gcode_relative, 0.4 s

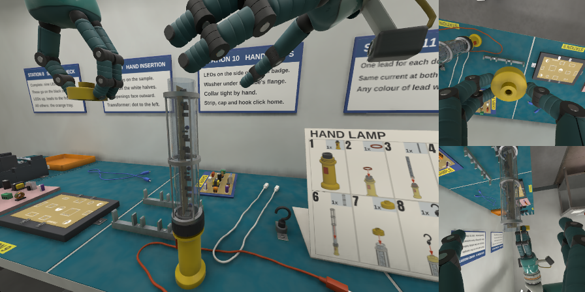R 397 -15 335, 40 77 -50, -89 46 0, 126, tips 0 -76 145, 12 74 147, -12 74 147. L 468 210 321, 12 -2 -99, 13 99 0, 40, tips 0 26 145, 12 -32 146, -12 -30 147. Base. Camera 201 -1 283, 98 -1 -20, -1 -100 0

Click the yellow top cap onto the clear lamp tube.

T2 G91 G1 X-16.8 Y-77.4 Z43.5 A-0.2 B0.4 C-5.2 S25.2
